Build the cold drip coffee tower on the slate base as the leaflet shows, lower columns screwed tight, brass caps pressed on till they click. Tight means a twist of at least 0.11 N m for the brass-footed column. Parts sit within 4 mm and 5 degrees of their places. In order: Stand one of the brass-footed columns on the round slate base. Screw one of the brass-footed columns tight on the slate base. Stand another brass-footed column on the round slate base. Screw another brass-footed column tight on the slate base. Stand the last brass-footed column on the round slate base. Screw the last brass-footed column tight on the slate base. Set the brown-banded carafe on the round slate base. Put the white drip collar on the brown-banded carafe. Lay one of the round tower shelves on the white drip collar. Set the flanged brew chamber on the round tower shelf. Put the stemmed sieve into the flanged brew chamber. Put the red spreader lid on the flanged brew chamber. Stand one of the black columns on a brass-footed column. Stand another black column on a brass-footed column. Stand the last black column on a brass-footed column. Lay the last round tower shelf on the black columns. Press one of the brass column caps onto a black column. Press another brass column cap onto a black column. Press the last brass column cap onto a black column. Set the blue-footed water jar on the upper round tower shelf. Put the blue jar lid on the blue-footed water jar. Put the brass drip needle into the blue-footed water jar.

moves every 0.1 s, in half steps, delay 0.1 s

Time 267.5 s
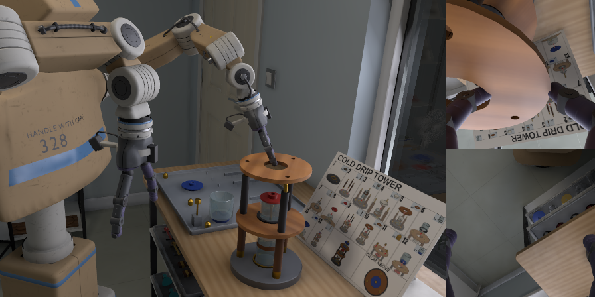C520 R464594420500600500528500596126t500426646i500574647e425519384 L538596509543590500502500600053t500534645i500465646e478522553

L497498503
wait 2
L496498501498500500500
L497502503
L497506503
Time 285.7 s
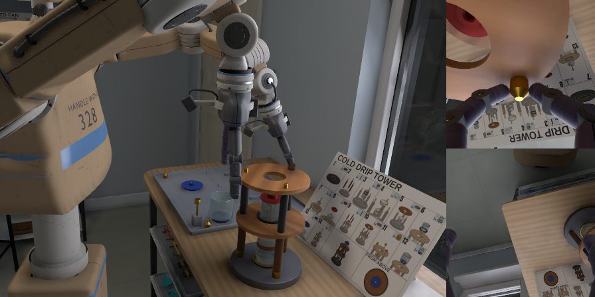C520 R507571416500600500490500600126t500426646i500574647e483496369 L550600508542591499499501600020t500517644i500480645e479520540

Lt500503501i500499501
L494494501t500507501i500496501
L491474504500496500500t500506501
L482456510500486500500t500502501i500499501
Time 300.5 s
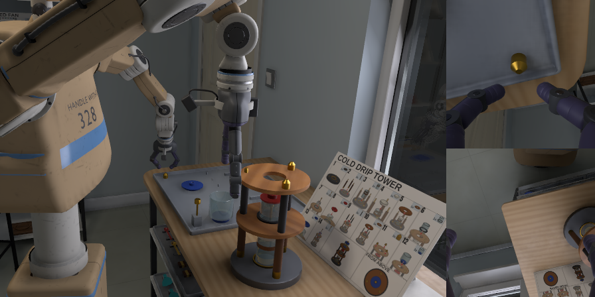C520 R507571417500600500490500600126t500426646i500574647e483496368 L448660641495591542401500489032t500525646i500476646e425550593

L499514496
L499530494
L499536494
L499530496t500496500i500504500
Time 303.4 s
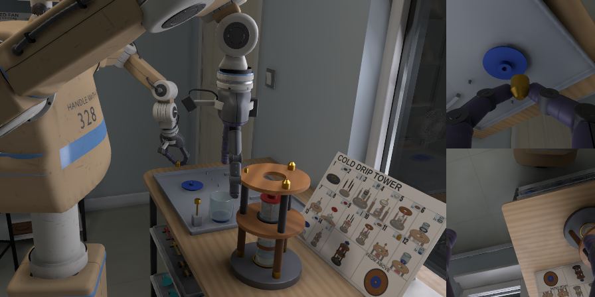C520 R506571417500600500490500600126t500426646i500574647e483496369 L466641606517591538408501539012t500514645i500486646e415541596

L544452406500538500500e544490494
L543454410500538500500
L542454408500540500500
L542454408500540500500
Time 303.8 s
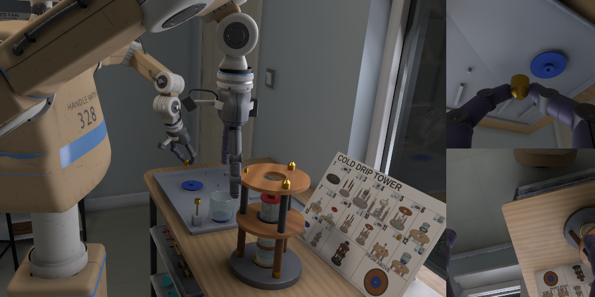C520 R507571417500600500490500600126t500426646i500574647e483496369 L475631587527591533422501563012t500514645i500486646e422539595

L544452406500540500500
L542454408500538502500
L544452407500538502500e578476472
L542454408500538500500e576458466
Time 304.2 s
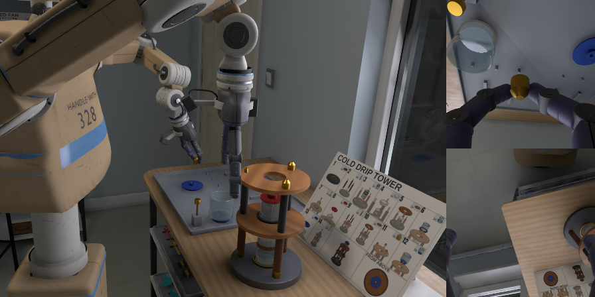C520 R506571417500600500490500600126t500426646i500574647e483496369 L485622568535591524443500582012t500514645i500486646e435537592

L544452406500540500500e573450460
L544452407500540500500e564452458
L544452407498538500500e557456456
L542454408498538500500
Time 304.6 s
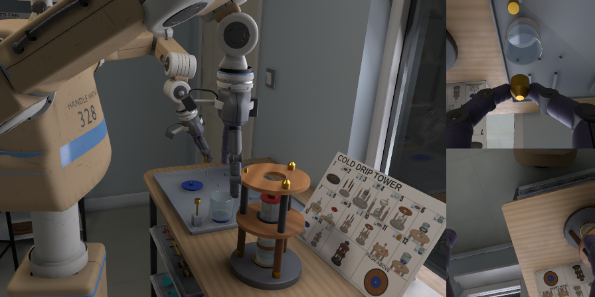C520 R507571417500600500490500600126t500426646i500574647e483495369 L494613549540591514468500595012t500514645i500486646e449528584

L542452408500538500500
L543452410500540500500
L544452409500540500500
L544452407498540500500
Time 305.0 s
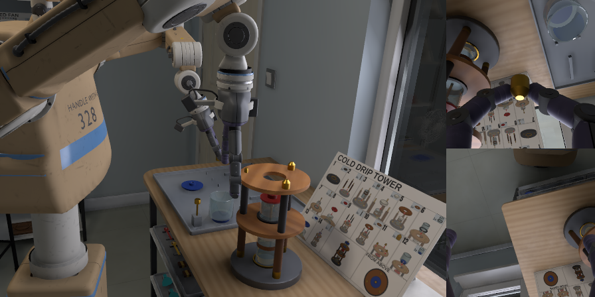C520 R507571417500600500490500600126t500426646i500574647e483496369 L504604530542591502495500600012t500514645i500486646e459521575

L544452406498540500500e534474451
L541454410500538498500e530474452
L540458415500536498500
L537466421500532500500
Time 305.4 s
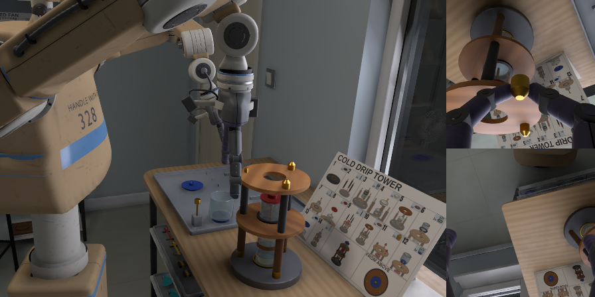C520 R507571417500600500490500600126t500426646i500574647e483496369 L513595512541591491522500597012t500514645i500486646e466516565

L525492447500522500500
L514514470498514499500
L504518489
hold
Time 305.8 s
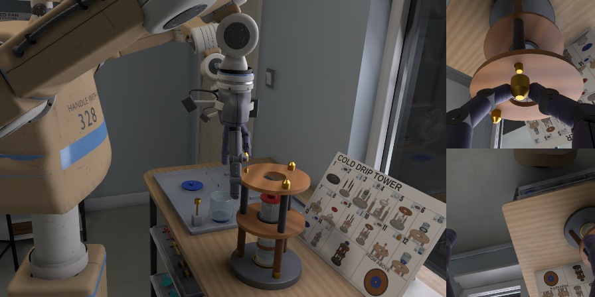C520 R507571416500600500490500600126t500426646i500574647e483496369 L519593499538591484539500592012t500514645i500486646e471516558

hold
hold
hold
hold
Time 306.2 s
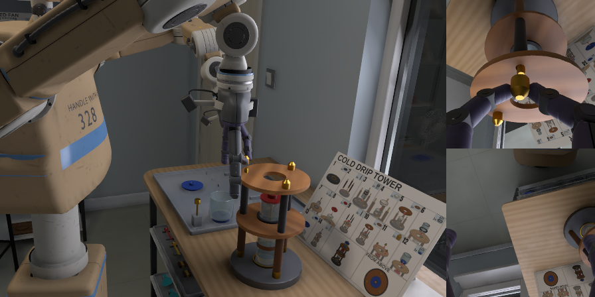C520 R506571416500600500490500600126t500426646i500574647e483496369 L520594499539591483540501592012t500514645i500486646e471517558

L496498501
L497498503
hold
hold
hold
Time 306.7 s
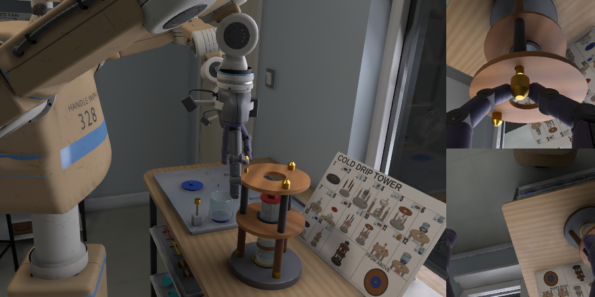C520 R507571416500600500490500600126t500426646i500574647e483496369 L519595500539591483540501592012t500514645i500486646e471517558

L498500499
L500504498499500502500
L502508500
L502508500
L500508500
